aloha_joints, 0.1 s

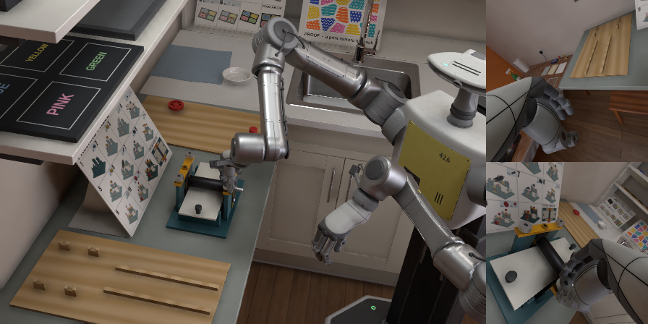R joints 116 60 -117 113 108 -96 172, 574 -318 140, -1 0 -100, -34 -94 0, 19, tips 16 33 134, 25 69 135, 7 68 134, -12 47 60. L joints 83 50 -63 140 62 -101 101, 526 58 183, 0 -1 -100, -100 2 0, 30, tips 15 -28 134, 25 -74 135, 7 -73 135, -11 -74 131. Torso joints 727. Base. Camera 1345 787 1235, -48 -64 -60, -83 56 6
[1.441, 0.868, -1.106, 2.438, 1.076, -1.768, 1.762, 0.28, 0.015, -0.028, 0.134, 0.025, -0.074, 0.135, 0.007, -0.073, 0.135, -0.011, -0.074, 0.131, 2.020, 1.041, -2.041, 1.972, 1.878, -1.680, 3.000, 0.19, 0.016, 0.033, 0.134, 0.025, 0.069, 0.135, 0.007, 0.068, 0.134, -0.012, 0.047, 0.060, 0.727, 0.000, 0.000, 0.000]

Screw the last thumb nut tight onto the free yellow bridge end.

[1.442, 0.868, -1.105, 2.436, 1.078, -1.768, 1.760, 0.28, 0.015, -0.028, 0.134, 0.025, -0.074, 0.135, 0.007, -0.073, 0.135, -0.011, -0.074, 0.131, 2.179, 0.895, -2.307, 1.862, 2.105, -1.525, 3.013, 0.04, 0.016, 0.052, 0.128, 0.024, 0.059, 0.132, 0.007, 0.062, 0.132, -0.012, 0.047, 0.060, 0.726, 0.000, 0.000, 0.000]
